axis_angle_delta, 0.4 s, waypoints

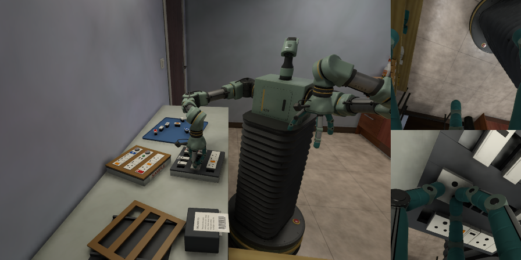R 549 -140 63, 2 0 -100, -85 -52 -2, 11, tips 0 -24 146, 7 4 146, -7 4 146. L 352 280 296, 0 0 -100, 0 -100 0, 142, tips 0 82 147, 71 -41 147, -71 -41 147. Base. Camera 1161 497 658, -62 -65 -43, -72 69 -1

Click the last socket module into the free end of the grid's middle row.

right position: -0.2 -0.1 -2.8; rotation: -0.36 0.93 0.09 1.2; gripper: 0.9; thumb: 0.0 -0.1 0.0; index: -0.1 0.0 0.1; middle: 0.1 -0.1 0.1
left position: 0.3 0.0 -0.1; rotation: 0.35 0.93 -0.07 0.2
base: -0.1 0.0 0.0
